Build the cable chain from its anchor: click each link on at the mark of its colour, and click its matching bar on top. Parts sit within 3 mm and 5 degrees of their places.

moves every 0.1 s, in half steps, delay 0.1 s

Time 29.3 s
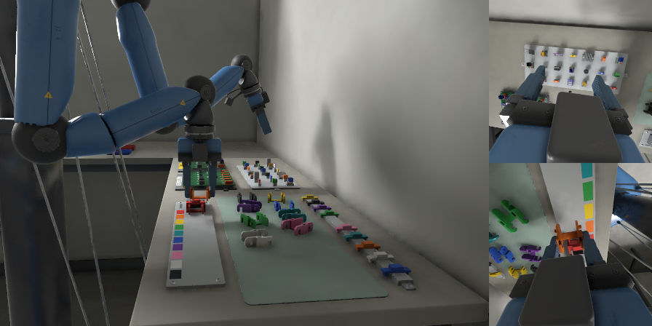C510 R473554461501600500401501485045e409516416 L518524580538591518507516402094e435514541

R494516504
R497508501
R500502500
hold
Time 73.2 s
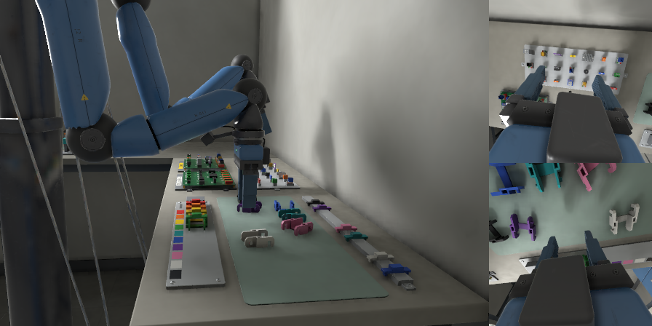C510 R504554452499600500516500401054e431516428 L518524580538591518507516402094e435514541

R593502532
R574510525
R555518519
R530520511
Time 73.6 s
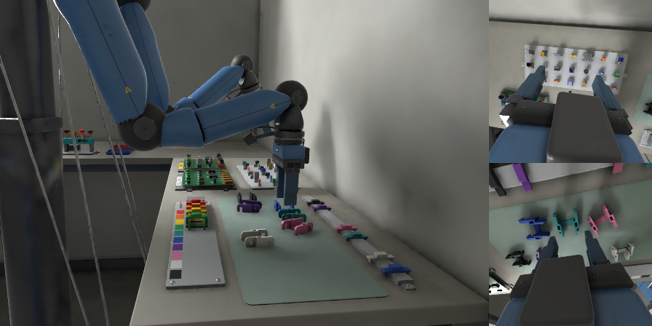C510 R525555459500600500517500401054e451511434 L518524580538591518507516402094e435514541

R511516505
R502510501
R498502499500498500500
R498500499
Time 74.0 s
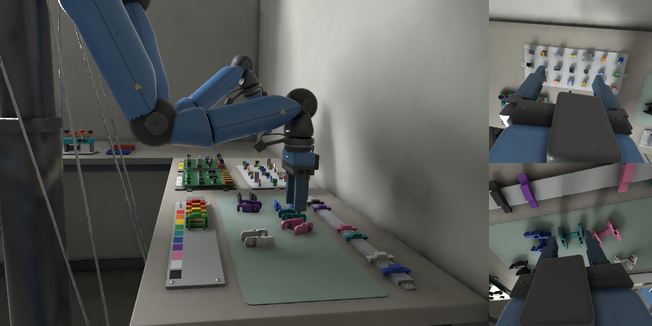C510 R530559461500600500517500401054e454509435 L518524580538591518507516402094e435514541

hold
R500502500
R500516500
R499530497500498500500
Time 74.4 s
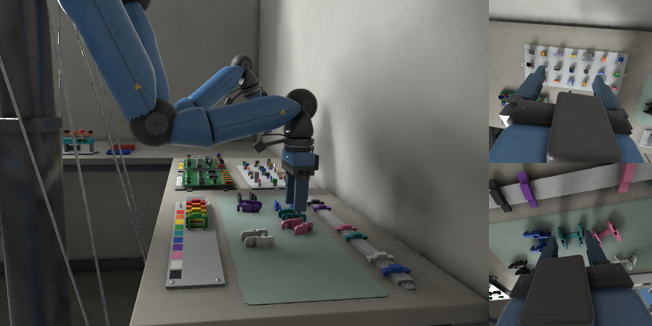C510 R529559461500600500518500402054e454509435 L518524580538591518507516402094e435514541

R497530497
R498524499501500498460
R500512500501500498460
R500504500500500500460
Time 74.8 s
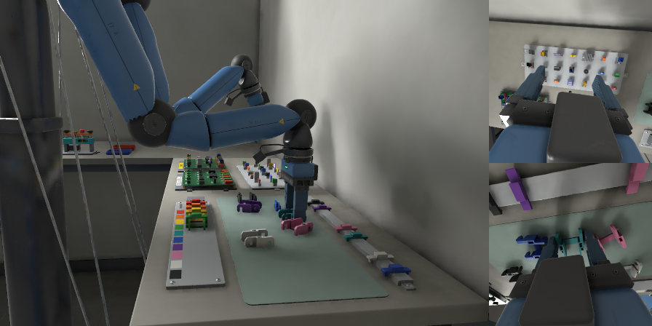C510 R529565460500600500519500402054e453510435 L518524580538591518507516402094e435514541

hold
R500498500498500499490
R500498500498500499490
R498498499500500500490
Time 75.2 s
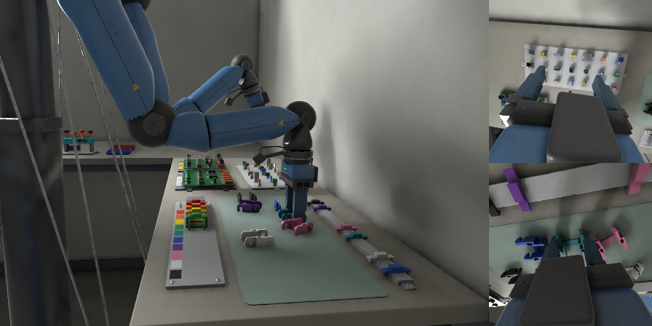C510 R529566460500600500519500402045e453510435 L518524580538591518507516402094e435514541

R500486500
R498472499500498500500
R487450494500486500500
R471438487500472500500
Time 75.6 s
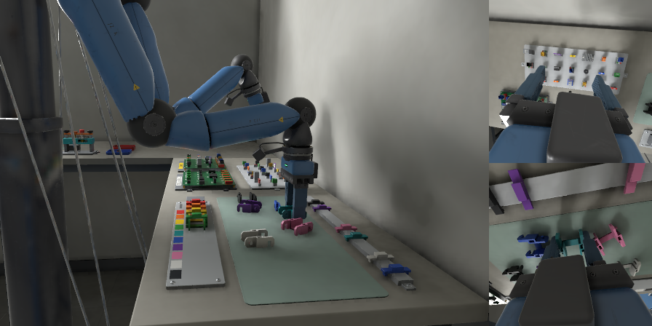C510 R529563460500600500519500402045e453510435 L518524580538591518507516402094e435514541

R449452477500454500500
R432474467499438502500
R423490462499432502500
R421498462499430502500
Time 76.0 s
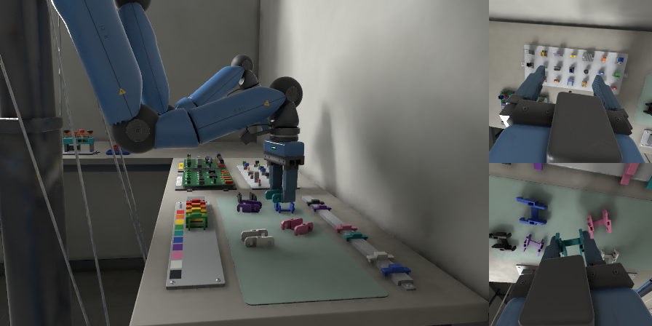C510 R519553456501600500551500414045e445513432 L518524580538591518507516402094e435514541

R421500462499428502500
R421500462499428502500
R420500463500430500500
R424500463500432500500
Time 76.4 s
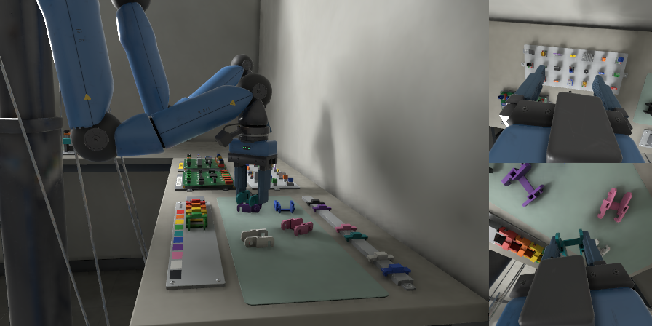C510 R501552447500600500588500453045e428516426 L518524580538591518507516402094e435514541

R430498466497436501500
R434498470497442501500
R441502471500454500500
R446508473500468500500
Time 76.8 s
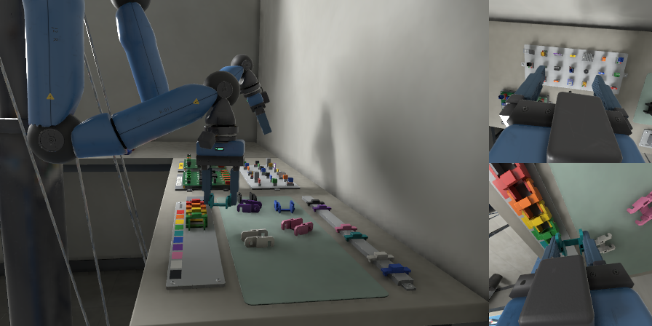C510 R485552440500600500600500500045e411516422 L518523580538591518507516402094e435514541

R458516481500482500500
R471522487
R485520493
R496514498
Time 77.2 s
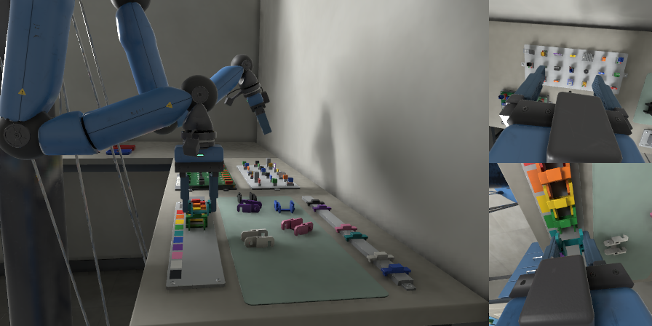C510 R476555435501600500599499515045e399514420 L518523580538591518507516402094e435514541

hold
R500502500
hold
hold
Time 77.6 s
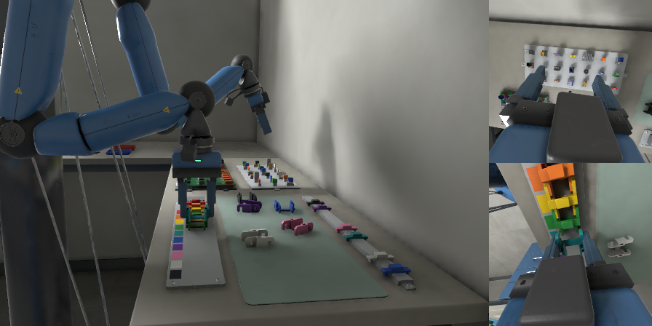C510 R475557435500600500599500515045e398514420 L518524580538591518507516402094e435514541

R498508499
R499516497
R501522498
R500524500
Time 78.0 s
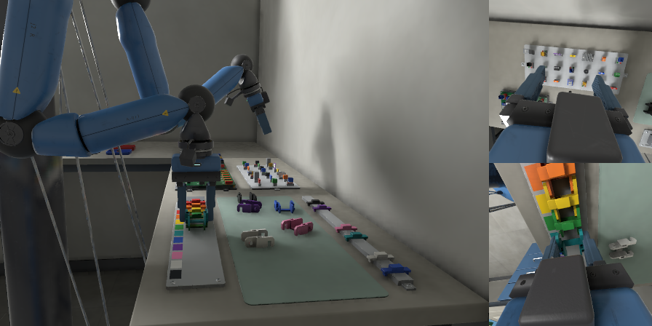C510 R475560435500600500599500515045e398514420 L518524580538591518507516402094e435514541

R500522500
R500522500
R500524500
R500526500
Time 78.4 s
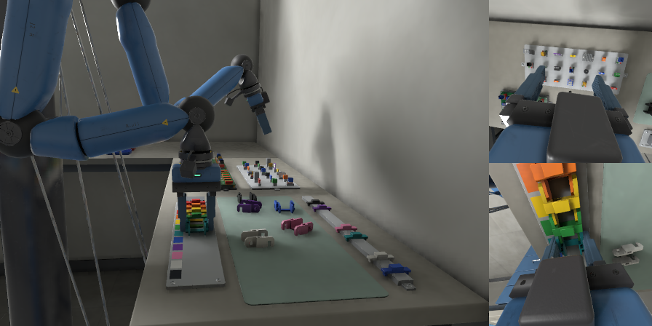C510 R475565435500600500599500515045e397513419 L518523580538591518507516402094e435514541

R500526500
R498526499
R498512499
R498498499
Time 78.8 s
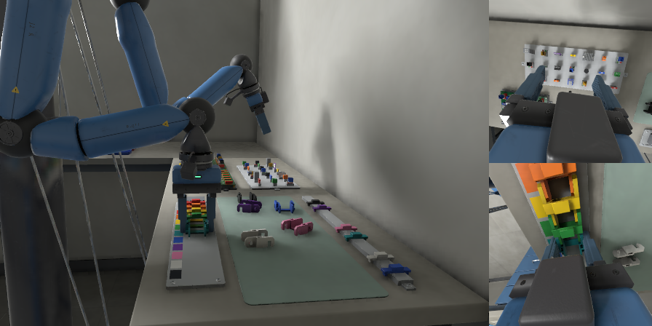C510 R475565435500600500599500515045e397514420 L517524580538591518507516402094e435514541

R498496499
hold
R498496499500502500500
hold
